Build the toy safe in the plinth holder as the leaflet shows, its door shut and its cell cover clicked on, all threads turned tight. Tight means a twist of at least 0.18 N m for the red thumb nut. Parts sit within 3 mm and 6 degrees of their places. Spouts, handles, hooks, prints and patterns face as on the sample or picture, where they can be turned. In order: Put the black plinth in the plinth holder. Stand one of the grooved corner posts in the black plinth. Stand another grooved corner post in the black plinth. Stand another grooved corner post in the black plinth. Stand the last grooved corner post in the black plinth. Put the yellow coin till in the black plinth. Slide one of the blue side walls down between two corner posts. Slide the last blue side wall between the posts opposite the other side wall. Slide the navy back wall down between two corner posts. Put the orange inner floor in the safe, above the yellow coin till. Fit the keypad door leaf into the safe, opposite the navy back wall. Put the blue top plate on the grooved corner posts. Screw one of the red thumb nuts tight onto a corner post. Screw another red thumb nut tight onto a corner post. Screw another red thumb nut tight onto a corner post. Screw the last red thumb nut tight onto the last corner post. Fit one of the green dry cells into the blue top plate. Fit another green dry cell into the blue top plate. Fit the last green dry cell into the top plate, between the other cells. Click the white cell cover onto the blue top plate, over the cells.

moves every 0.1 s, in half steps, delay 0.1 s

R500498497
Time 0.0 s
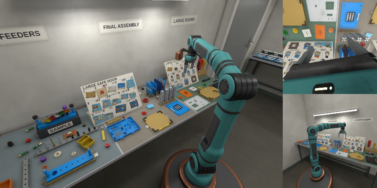C534 R599622518500600500432500427110

R511498503500502500500
R525498512500506500500
R554496526500512500500
R577496539500518500500
R600498550500522500500
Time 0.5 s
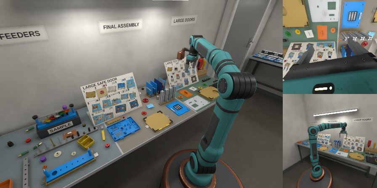C534 R607622522500600500428500431110

R611498559500524500500
R617498562501526499500
R617498562501526499500
R618498560501528499500
R620498562501526499500
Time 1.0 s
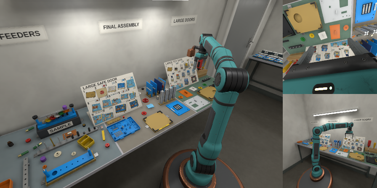C534 R628622535499600500417499444110

R620498562501526499500
R620498562501526499500
R620500562500528500500
R620502562499528499500
R618508560499526499500
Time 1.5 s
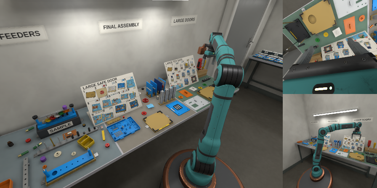C534 R654622549499600500407499462110

R617512562500526497500
R615520560501526499500
R615528560501526499500
R611542556501524499500
R606556553501524499500
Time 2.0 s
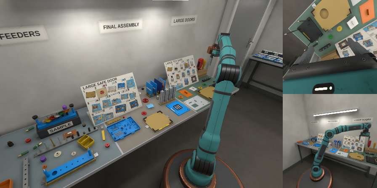C534 R681628564499600500401499483110

R589574545500520500500
R569590536500516500460
R544590522500510500460
R523576509501504499460
R508550500501502499460
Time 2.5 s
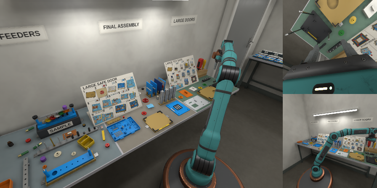C534 R695646572499600500400499494066

R501524499501500499460
hold
hold
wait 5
R500494494
hold
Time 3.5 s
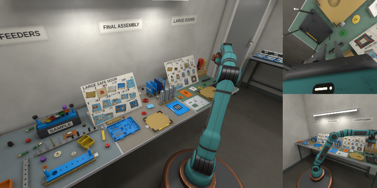C534 R695649572500600500400500494026

R500494494
hold
hold
R500512497
R499528499
R499544499
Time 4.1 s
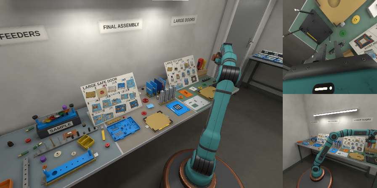C534 R695650572500600500400500494026

R499552499
R500556497
R500556497
R500548497
R500536497
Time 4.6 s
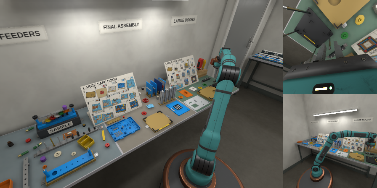C534 R695662572500600500400500494026

R499520496
hold
R500500497
hold
R500498497500500500474
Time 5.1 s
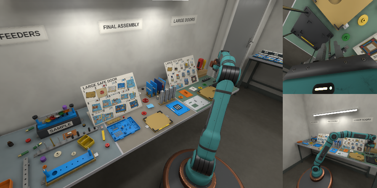C534 R695665572500600500400500494026

hold
R500496497
hold
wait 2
R500478497
R499462496
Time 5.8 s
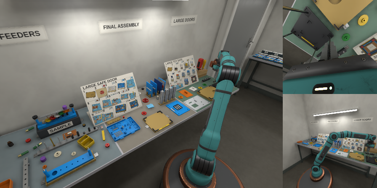C534 R695666572500600500400500494006

R489444489500502500500
R473434479500508497500
R444440457500516497500
R419452440500524497500
R399464426500528497500
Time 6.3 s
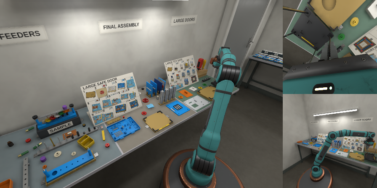C534 R689656568499600500400499500006

R392472421500530497500
R390480420500530497500
R390482420499532499500
R389486418499532499500
R389486418499532499500
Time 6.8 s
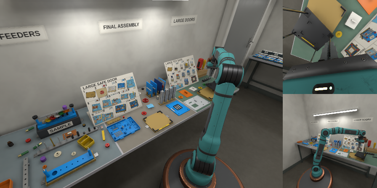C534 R663651549499600500403499525006

R389488418500532497500
R389488418499532499500
R389490418499532499500
R388492420499530499500
R388492420499530499500
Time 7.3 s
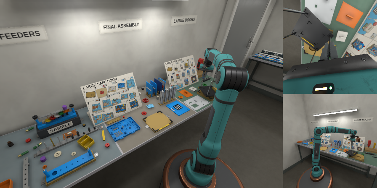C534 R639650532500600500412500548006

R388492420499532499500
R389494418499532499500
R389494418499532499500
R389494418500532500500
R388494420500532500500
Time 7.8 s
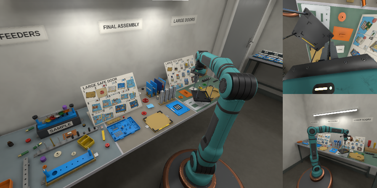C534 R616650515500600501426500567006

R388494420497532500500
R388496420497530500500
R388496420497530500500
R388496420500532500500
R389498418497532500500
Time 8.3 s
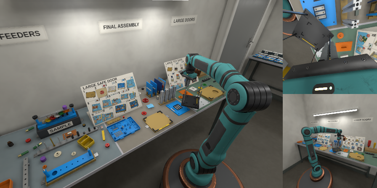C534 R594650500500600501442500581006

R388498420497532500500
R388498420497530500500
R388500420499530501500
R388502420499532501500
R388502420499532501500
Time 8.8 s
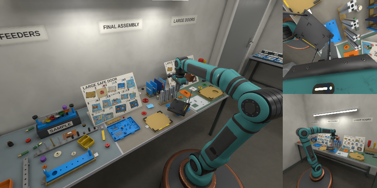C534 R571651483501600501463499593006

R388504420497532500500
R389508421497530500500
R392514424497530500500
R400520430497528503500
R424528446497520503500
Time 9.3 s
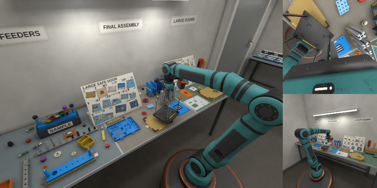C534 R547653466501600501486499599006

R452532466497512503500
R476524484
hold
hold
R501496499497500500500
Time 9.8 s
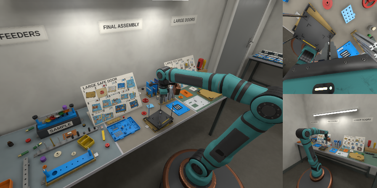C534 R539659460500600501494499600006

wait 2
R501496499499504501500
R499496499497506503500
R499496499497508503500
R499496499497510503500
R500496497499510501500
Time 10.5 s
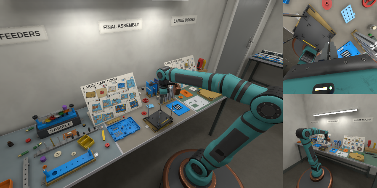C534 R539659460499600500498500600006

R500496497499510501500
R500496497499510501500
R500496497499510501500
hold
hold
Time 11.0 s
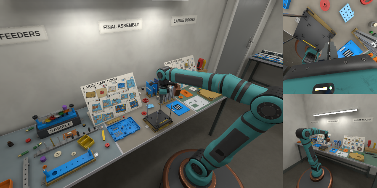C534 R539659460498600501505500600006

hold
hold
hold
R501496499
hold
R503498500
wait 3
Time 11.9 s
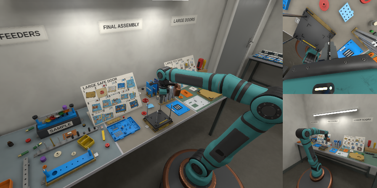C534 R539659460498600501506499600006

R500502500
R500508500
R500512500
R500512500
R501512499
R501510499
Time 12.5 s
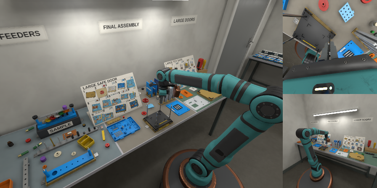C534 R539662461498600501506499600006

R500506497
R500502497
hold
hold
R500498497500500500512
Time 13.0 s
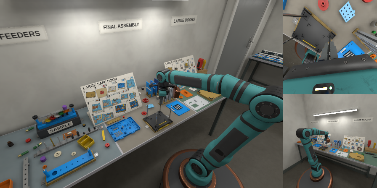C534 R539663461498600500506500600006

hold
hold
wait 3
R501482499
R501464499
R501442499
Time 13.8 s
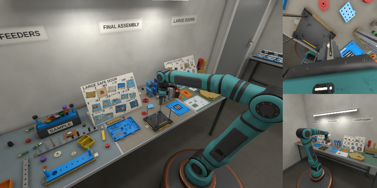C534 R538662461499600500506500600018

R503430500
R503420503500498500500
R504420510500494500516
R508430531500482500500
R514446554500470500500
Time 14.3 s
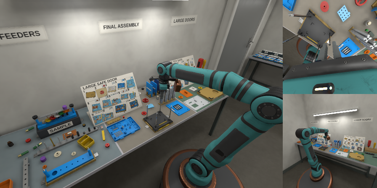C534 R539647462499600500504500600032

R518466569500462500500
R521480575501458499500
R522490577501456499500
R521496578501456499500
R521504578501456499500
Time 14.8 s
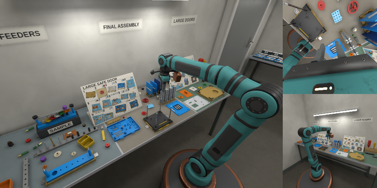C534 R542641475499600500478500598034

R519512577501458499500
R518532572501460499500
R515548564501464499500
R511556543501476499500
R507550521
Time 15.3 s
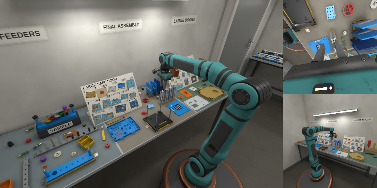C534 R545646491500600500449500586034

R504532504
R501516499
hold
hold
R501498499
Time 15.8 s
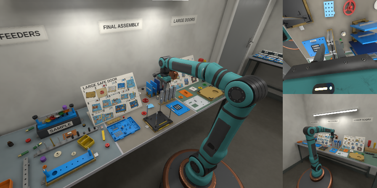C534 R546653494500600500445500584034

hold
R501506499
R499518499
R499534499500498500500
R499544499
R500546497
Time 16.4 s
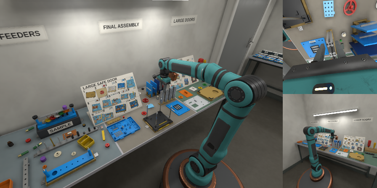C534 R546657494500600500445500583034

R501538499
R501526499
hold
hold
hold
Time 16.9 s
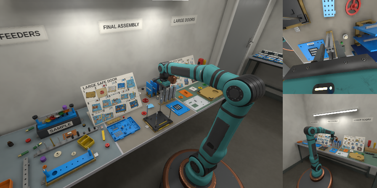C534 R546664494500600500444500583034

R500498497500500500466
hold
hold
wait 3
R501480499
R501460499
